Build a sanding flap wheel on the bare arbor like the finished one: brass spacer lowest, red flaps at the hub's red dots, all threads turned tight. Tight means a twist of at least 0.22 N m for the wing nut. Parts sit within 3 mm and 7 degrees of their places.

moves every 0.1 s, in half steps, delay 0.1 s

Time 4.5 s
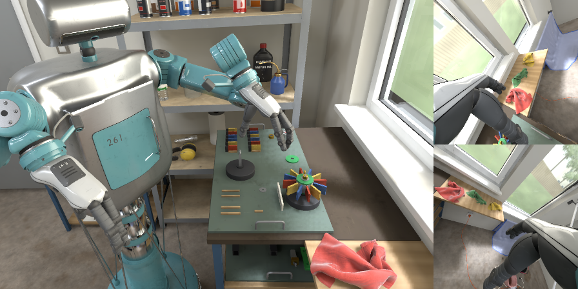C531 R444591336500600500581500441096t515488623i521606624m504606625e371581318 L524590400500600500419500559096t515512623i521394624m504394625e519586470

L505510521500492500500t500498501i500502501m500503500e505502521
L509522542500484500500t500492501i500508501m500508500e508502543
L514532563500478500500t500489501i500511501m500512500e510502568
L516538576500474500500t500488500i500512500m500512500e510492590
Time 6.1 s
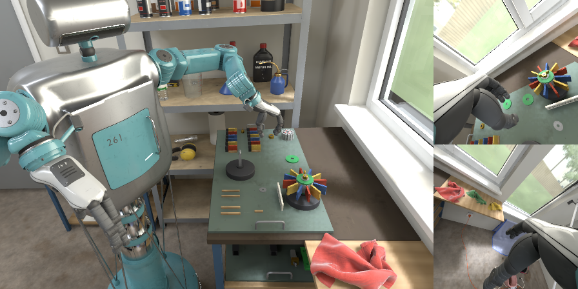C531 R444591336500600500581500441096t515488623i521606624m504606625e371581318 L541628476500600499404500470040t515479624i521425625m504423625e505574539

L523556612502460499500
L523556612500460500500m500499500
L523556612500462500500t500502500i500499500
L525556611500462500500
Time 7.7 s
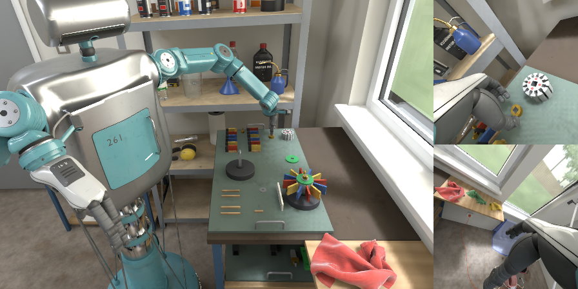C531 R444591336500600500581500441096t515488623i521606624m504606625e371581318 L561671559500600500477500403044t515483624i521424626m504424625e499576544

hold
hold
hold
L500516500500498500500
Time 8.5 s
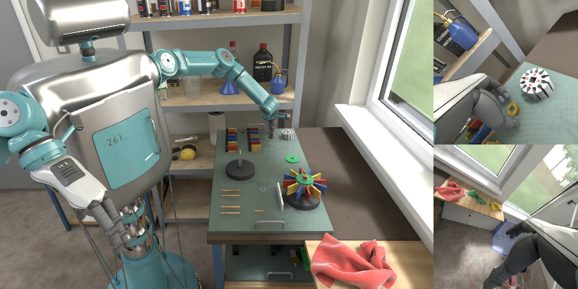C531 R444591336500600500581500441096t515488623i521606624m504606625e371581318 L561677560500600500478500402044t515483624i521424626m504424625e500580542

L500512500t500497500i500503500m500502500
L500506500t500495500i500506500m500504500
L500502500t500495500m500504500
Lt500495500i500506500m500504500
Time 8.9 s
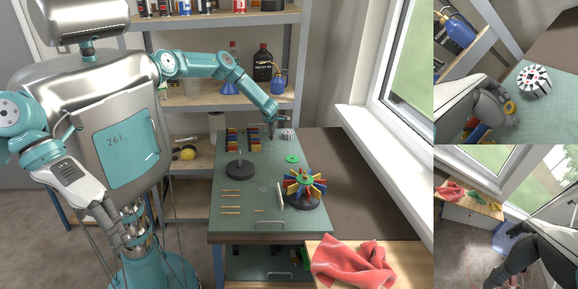C531 R444591336500600500581500441096t515488623i521606624m504606625e371581318 L561679560500600500478500402037t515479625i521428626m504427625e501582541

Lt500496500i500506500m500504500
Lt500496500i500506500m500504501
Lt500495500i500506500m500504501
Lt500495500i500506500m500505500
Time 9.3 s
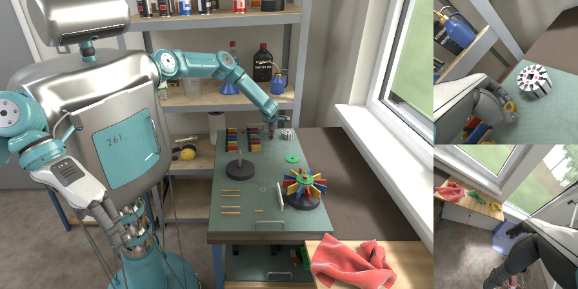C531 R444591336500600500581500441096t515488623i521606624m504606625e371581318 L561679560500600500478500402027t516475625i521435626m504431626e501582541

Lt499500500i500501500m500506500
Lm500506499
Lm500506500
Lt501493499i500505499m500501500
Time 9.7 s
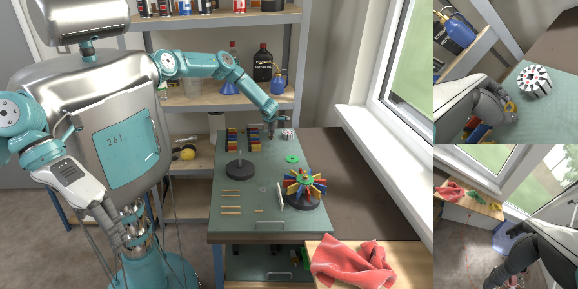C531 R444591336500600500581500441096t515488623i521606624m504606625e371581318 L561679560500600500478500402024t515476625i521436626m504437626e501582541

Lt501487497i500508498m500501499
Lt501486497i500508498
Lt501488497m500503498
L500498500
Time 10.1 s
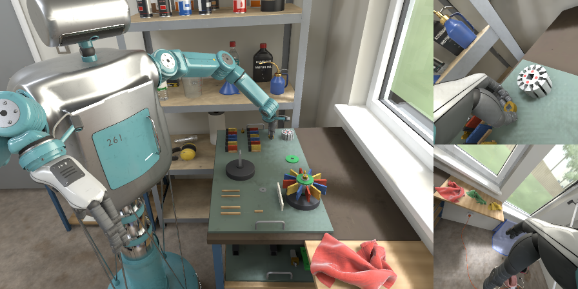C531 R444591336500600500581500441096t515488623i521606624m504606625e371581318 L561679560500600500478500402021t515474625i522437626m504437626e501582541

L500494500
L500488500
L499480498
L494464492
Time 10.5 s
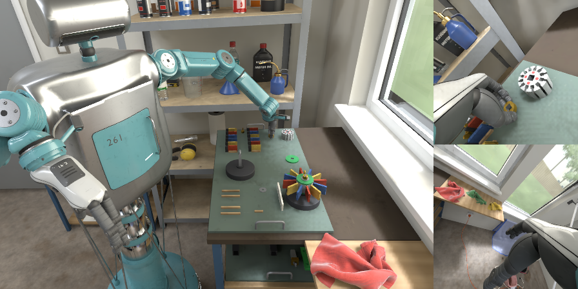C531 R444591336500600500581500441096t515488623i521606624m504606625e371581318 L561677560500600500478500403021t515473624i522437626m504437625e501581542

L489450481500502500500
L475440459500504500500
L459440433498504501500i499509497
L448446417499506503500
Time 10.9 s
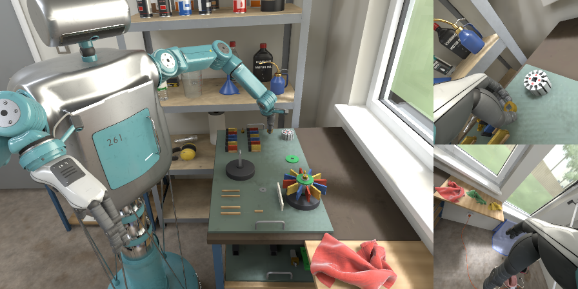C531 R444591336500600500581500441096t515488623i521606624m504606625e371581318 L557666553500600500476500403021t515473624i522437626m504437625e498573546

L441454407501506502500t501487497i499510497
L441460402500508500500t502486497m501504499
L440462401498508501500t502485497i499510497
L440464401498506501500t502485496
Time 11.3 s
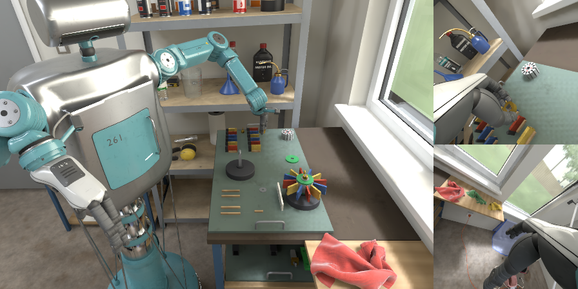C531 R444591336500600500581500441096t515488623i521606624m504606625e371581318 L544656534501600501471501404021t515473625i521437626m504437625e495565549

L438464399498506501500m500505498
L438464399499508503500i499511497
L440466401499508503500
L440470401499506503500
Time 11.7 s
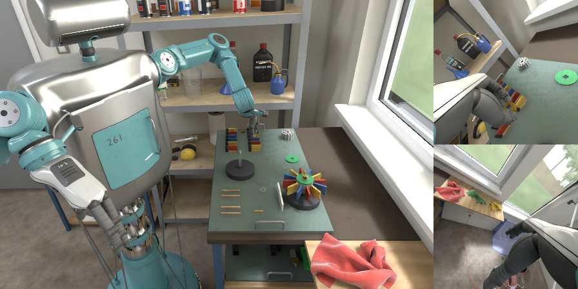C531 R444591336500600500581500441096t515488623i521606624m504606625e371581318 L530648513500600500466500406021t515473625i521437626m504437625e496566548

L442478404498506501500e537552462
L450494420500506500500
L462508437500506500500
L476522461
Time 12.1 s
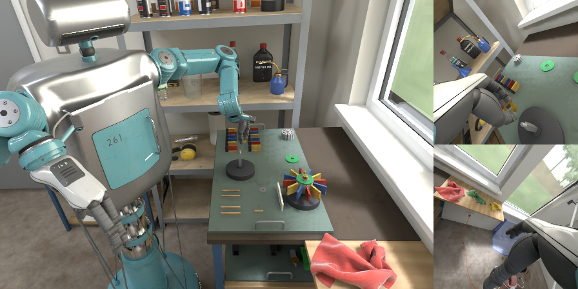C531 R444591336500600500581500441096t515488623i521606624m504606625e371581318 L519645495501600500461500408021t515473625i521437626m504437625e503577541

L489528481t502487497i499510497m500504499
L495520493t502490498i499508498m500503499
L499508498
L500502500i500509497
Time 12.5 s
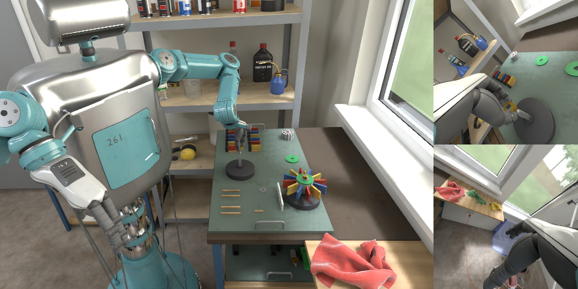C531 R444591336500600500581500441096t515488623i521606624m504606625e371581318 L516649491500600500461500408021t515474625i521437626m504437626e506583536

hold
hold
L500502500503486501500
L500508500504474499500e513506484
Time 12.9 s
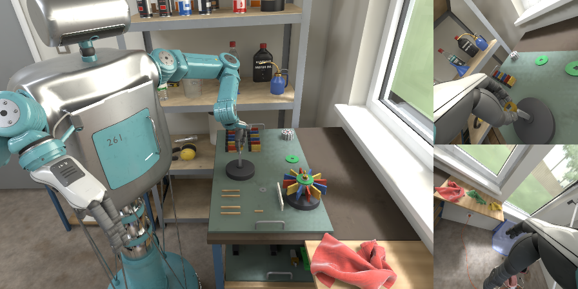C531 R444591336500600500581500441096t515488623i521606624m504606625e371581318 L516649491500600500462500408021t515474625i521438626m504437625e506583536

L500516500502480499500e511502485
L500522500
L500524500500500500500
L500522500
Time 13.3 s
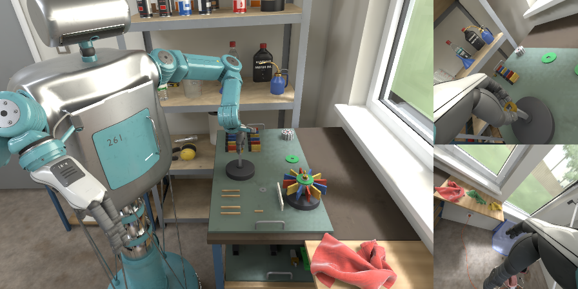C531 R444591336500600500581500441096t515488623i521606624m504606625e371582318 L516653491500600502473502404021t515474625i521438626m504437625e507585533

L500516500
L500514500
L500516500
L500520500
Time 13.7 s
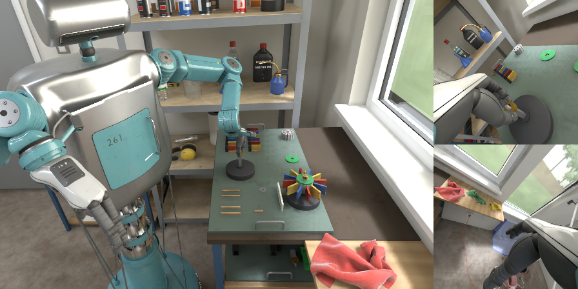C531 R444591336500600500581500441096t515488623i521606624m504606625e371581318 L516657491500600502472502404021t515474625i521438626m504437625e507586532

L500528500
L498536501
L498540501
L500540500t500488497
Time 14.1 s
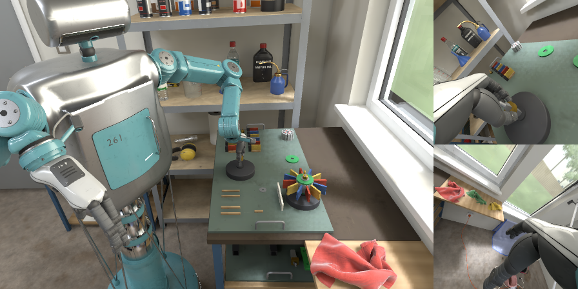C531 R444591336500600500581500441096t515488623i521606624m504606625e371581318 L516664491500600502472502404021t516474625i521438626m504438625e507589531

L500532500t500486497i499509497
L500522500t500488497i499508497
L500512500
L498506501
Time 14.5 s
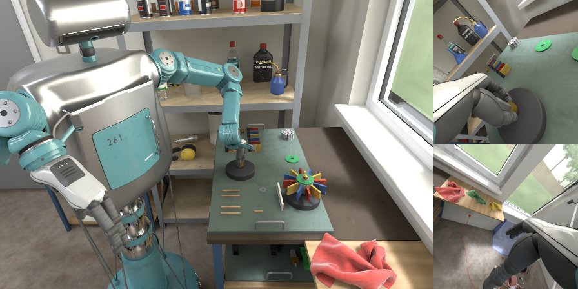C531 R444591336500600500581500441096t515488623i521606624m504606625e371581318 L516670491500600502472502404021t515474625i521438626m504438625e507592529

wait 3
L500502500t500494499i500505499m500501500
Lt500499500i500501500m500501500
Lt500501500i500499500m500499500
Lt500502500i500498500m500498500
Lt500502500i500498500m500497500
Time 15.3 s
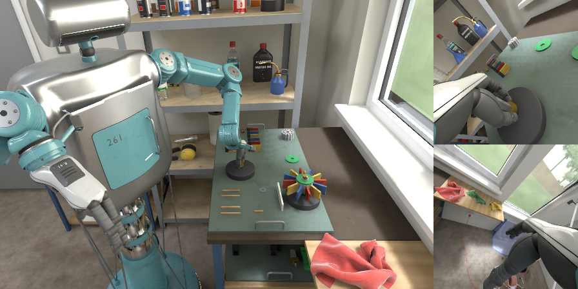C531 R444591336500600500581500441096t515488623i521606624m504606625e371581318 L516670491500600502472502404024t515475625i521436626m504437626e507593529

Lt500502500i500497500m500497500
Lt500505500i500493500m500493500
Lt500503500
Lt500501500
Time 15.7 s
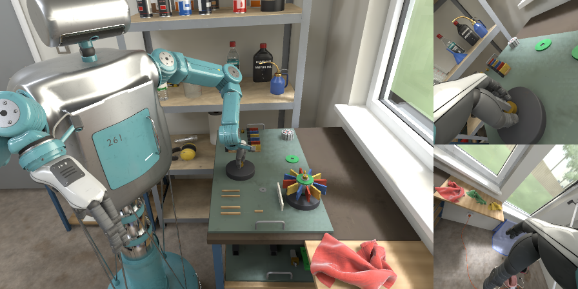C531 R444591336500600500581500441096t515488623i521606624m504606625e371581318 L516670491500600502472502404033t515479625i521431626m504431626e507593529

hold
Lt500499500
hold
L500498500
L500496500
L500490500
L500486500
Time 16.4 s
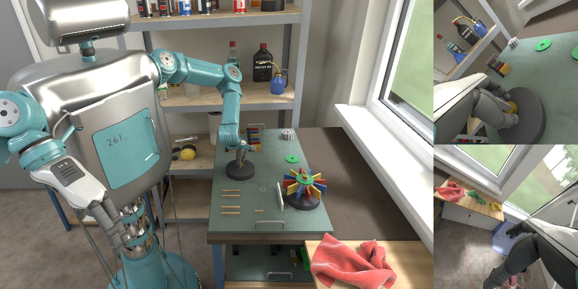C531 R444591336500600500581500441096t515488623i521606624m504606625e371581318 L516670491500600502472502404035t515479625i521428626m504428626e507593529

L500472500
L500454500
L500436500498500501500
L501422502
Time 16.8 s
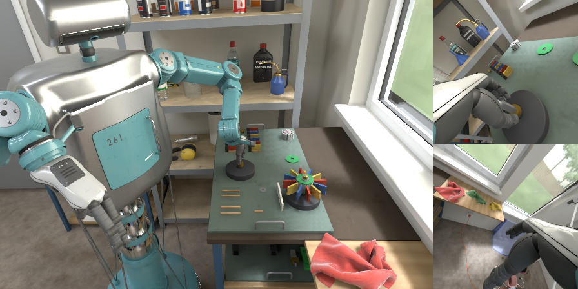C531 R444591336500600500581500441096t515488623i521606624m504606625e371581318 L516664491500600501472502404035t515479625i521428626m504428626e507590531

L500428500498500501500
L500446500
L500466500
hold
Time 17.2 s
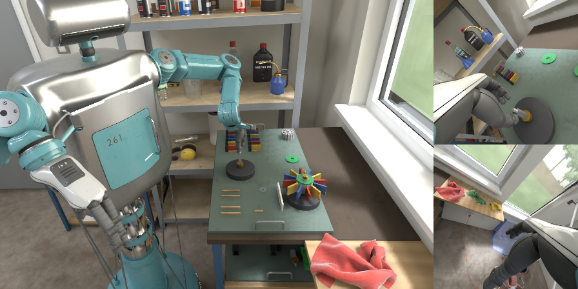C531 R444591336500600500581500441096t515488623i521606624m504606625e371581318 L516649491500600500472500404035t515479625i521428626m504428626e507583534

hold
L500500500
hold
Lt500501500i499498500m500500499
Lt500508501i499490501m500509495
Lt500519501i497478501m501522478
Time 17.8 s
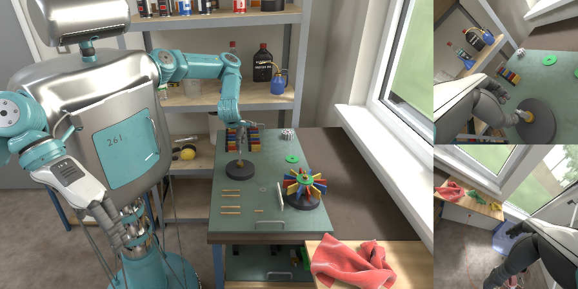C531 R444591336500600500581500441096t515488623i521606624m504606625e371581318 L516647491500600500472500404036t515479625i521428626m504429625e507583535

Lt500527499i495472498m502527460
Lt500525497i495479497m502517461
Li497488497
Lm500500488
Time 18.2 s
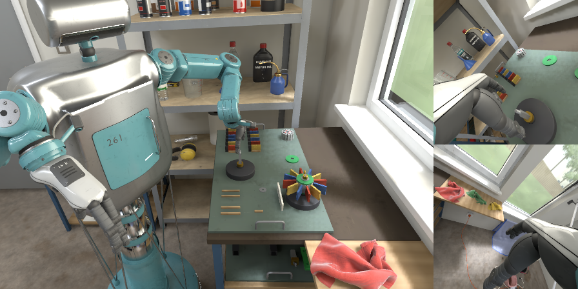C531 R444591336500600500581500441096t515488623i521606624m504606625e371581318 L516647491500600500472500404062t515505625i516399625m506457586e507583535

Lm500500495
Lm500499497
L509504503500502500500t501490501i500505501
L526510509499506498500t501485501i500511501
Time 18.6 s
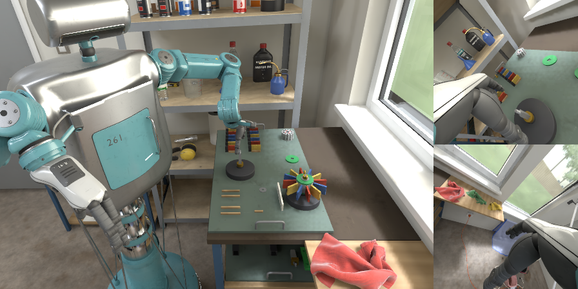C531 R444591336500600500581500441096t515488623i521606624m504606625e371581318 L516647491500600500472500404071t515512623i515394624m506457575e507583535

L545518516498510497500t500486498i500512501
L565526521498514494500t500490495i500513495
L585532529497520492500i500506497
L599538534497524492500t500498499i500503499
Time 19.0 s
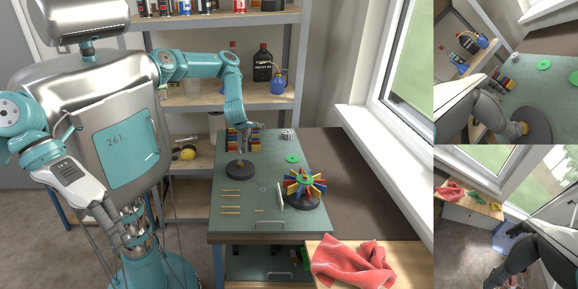C531 R444591336500600500581500441096t515488623i521606624m504606625e371581318 L525651493502600499466500406047t515495622i515410624m506456574e505581537

L605540537496526491500t500496501i500505499m500500499
L608542538495526489500t500500499i500502497m500501500
L611542538493526490500
L611542538494526492500t497501498e505502494
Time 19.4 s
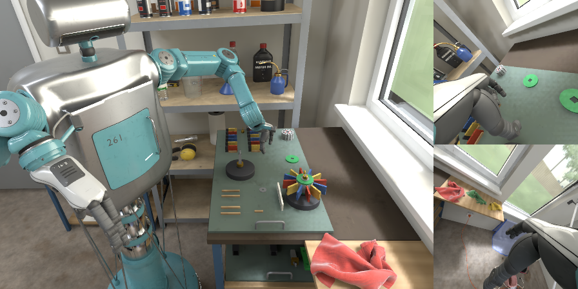C531 R444591336500600500581500441096t515488623i521606624m504606625e371581318 L548660500507600496449500414040t516491621i515416621m506456574e504579539

L601540535494524492500t500501499
L588538530494520492500m500499500
L565536521495514493500
L538534510497510495500
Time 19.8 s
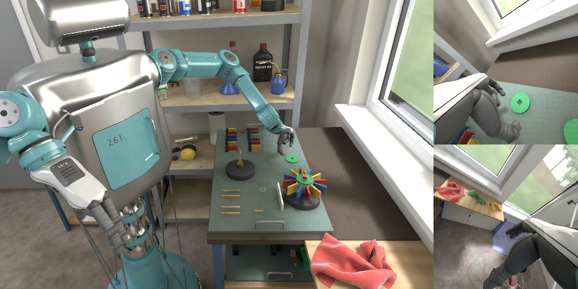C531 R444591336500600500581500441096t515488623i521606624m504606625e371582318 L569668508510599490435499424042t515492619i515414619m506457574e505581537

L518526505
hold
L503502501
hold
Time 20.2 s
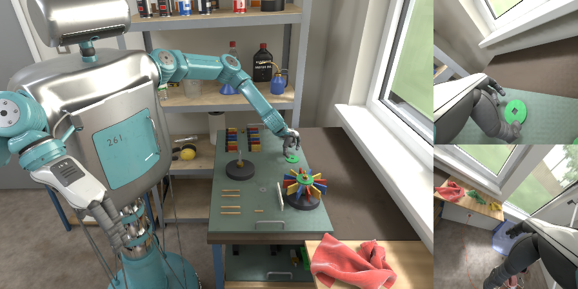C531 R444591336500600500581500441096t515488623i521606624m504606625e371582318 L575674509512599488432500427043t516493619i515414619m506456574e506584535

L500502500
hold
hold
hold
L499514498
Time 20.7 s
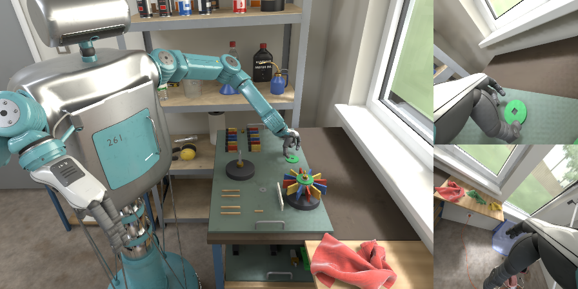C531 R444591336500600500581500441096t515488623i521606624m504606625e371582318 L575674509512599488432500427043t516493619i515414619m506456574e506585535

L501528497
L501532497499500498500
L500526500
L497520499
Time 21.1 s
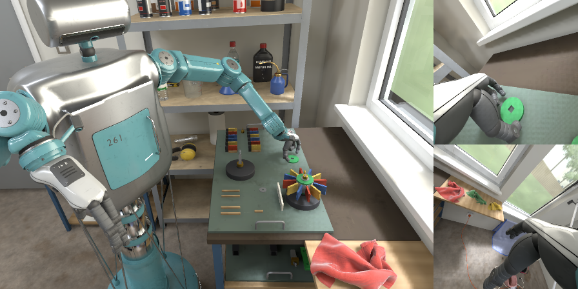C531 R444591336500600500581500441096t515488623i521606624m504606625e371582318 L575678509512599488432500427043t516493619i515414619m506456574e507587533

L500512500
L500506500t499500500
hold
hold
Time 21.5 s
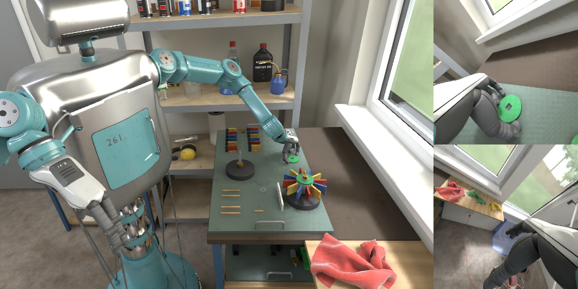C531 R444591336500600500581500441096t515488623i521606624m504606625e371582318 L575681509513598487432499427043t515493618i515414619m506456574e507589532

Lt500496494i500504494
L500508500t500493500i500507500m500500499
Lt501484498i501515498m500500497
Lt501480496i502519495
Lt501486496i501512495m500500497
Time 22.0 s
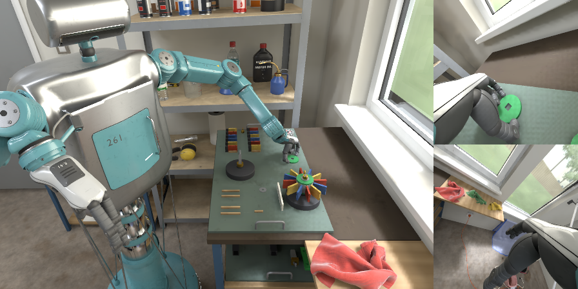C531 R444591336500600500581500441096t515488623i521606624m504606625e371582318 L575681508513598487432499427035t515488617i515421618m506456573e507589532

L498508501t500491498i501506498m500500497
L498508501i501507498m500500497
Lt500491498m500500497
L498508501t500489498i501509498m500500497
L498512501t500488497i501510496m500500497
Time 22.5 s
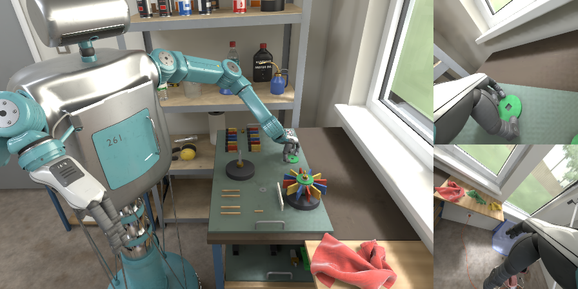C531 R444591336500600500581500441096t515488623i521606624m504606625e371582318 L575681508513598488432500427031t516485615i516423615m506456568e507589532

Lt500487497i501511496
L498512501t500486497
Lt500486497i502513496
hold
Lt500484496i502514495
hold
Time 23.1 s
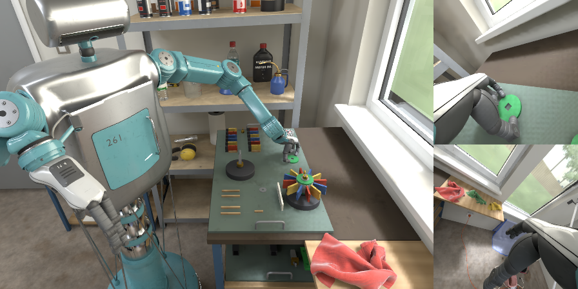C531 R444591336500600500581500441096t515488623i521606624m504606625e371582318 L575682508513598488432500427031t516485613i516423613m506456565e507589532

Lt500483496i502516495
Lt500482495i502516494m500500499
hold
L498506501t500480495i502518494m500499499
L498498501
L498490501t500479494i502519493
L500482500
L499470498t501478494i503521492m500500499
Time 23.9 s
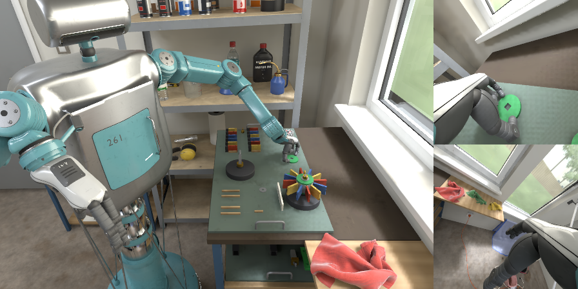C531 R444591336500600500581500441096t515488623i521606624m504606625e371582318 L575681509513598488432500427032t516485612i516422613m506455564e507589532

L491460497
L481454494500498500500
L472454490500496500500
L465458488500494500500
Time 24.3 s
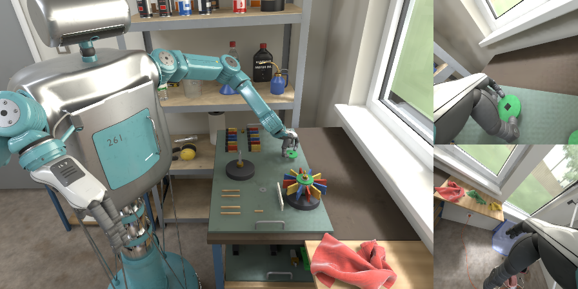C531 R444591336500600500581500441096t515488623i521606624m504606625e371582318 L573673508513598488432500426032t516486612i515422613m506455563e505584536

L459464487500494500500
L457468486500494500500
L455470487501494502500
L454474486499492503500
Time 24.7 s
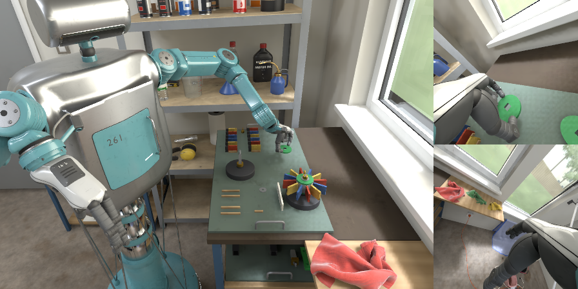C531 R444591336500600500581500441096t515488623i521606624m504606625e371582318 L564665505514598489436501424032t516486612i515422613m506455563e503579540

L453476484498492501500
L453476484500492500500
L452476482500494500500
L452478482500494500500
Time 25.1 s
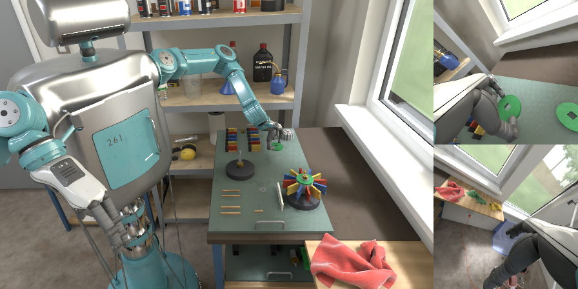C531 R444591336500600500581500441096t515488623i521606624m504606625e371582318 L554660502514598489440500420032t516486612i515422613m506455563e501576542

L451478485501492502500
L451478485501492502500
L453478484500494500500
L452480482500494500500
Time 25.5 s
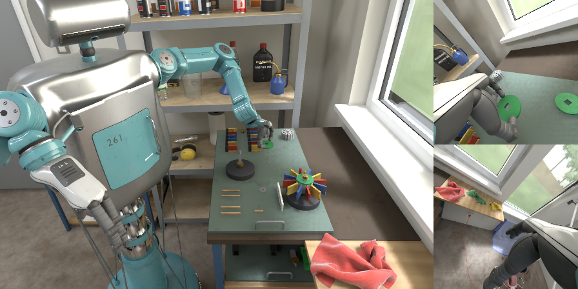C531 R444591336500600500581500441096t515488623i521606624m504606625e371582318 L543655499515598491444500417032t516486612i515422613m506455563e501575543

L450478483499492503500
L450478483499492503500
L453480484500492500500
L450484483500492500500
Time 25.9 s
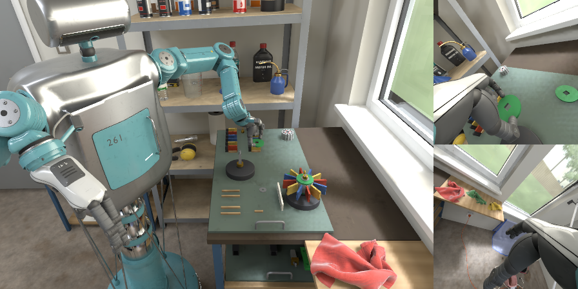C531 R444591336500600500581500441096t515488623i521606624m504606625e371582318 L533650496515598491449500414032t516486612i515422613m506455563e501575543

L449486482500492500500
L450492483500492500500
L450502483501494502500e514520481
L458512485501494502500e515522480
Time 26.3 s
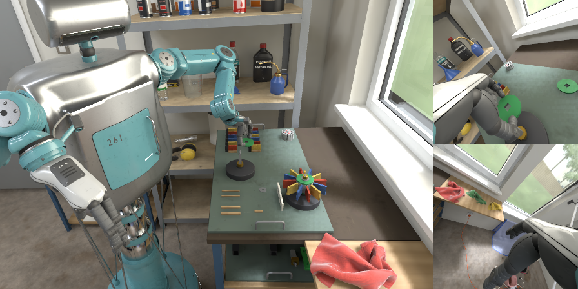C531 R444591336500600500581500441096t515488623i521606624m504606625e371582318 L522647492516598492454500411032t516486612i515422613m506455563e502578541

L474522491
L487524495
L494514499
hold
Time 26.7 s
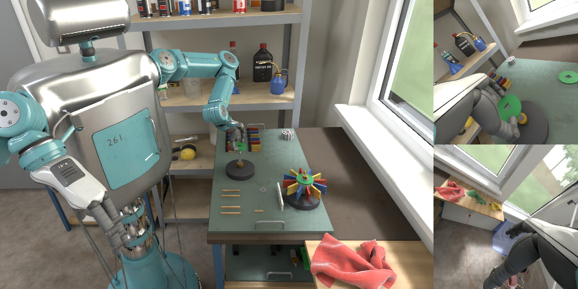C531 R444591336500600500581500441096t515488623i521606624m504606625e371582318 L515651490516598493457500410032t516486612i515422613m506455563e504582538

hold
hold
hold
L502504499496494498500e491514504
L506510501494488495500e482526510
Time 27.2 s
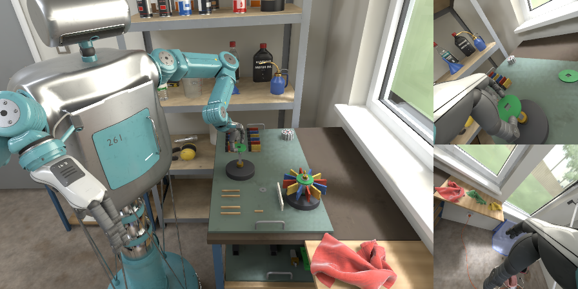C531 R444591336500600500581500441096t515488623i521606624m504606625e371581318 L515651490516598492457500410032t516486612i515422613m506455563e504582538

L503518505497490495500e484524509
L501520502498496497500
L499520498
L500520500
